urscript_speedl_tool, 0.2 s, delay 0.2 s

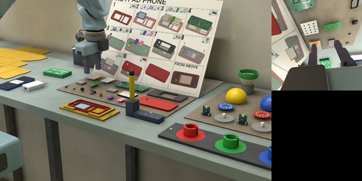R -135 367 1268, 0 100 0, -59 0 -81, 43. Base. Camera 421, -1 34 94, 100 2 0

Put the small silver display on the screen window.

speedl(in_tool([-0.032, -0.034, 0.026, 0.00, 0.00, 0.00]), a=5)
rq_move(102)
set_base([0.000, 0.000, 0.00])
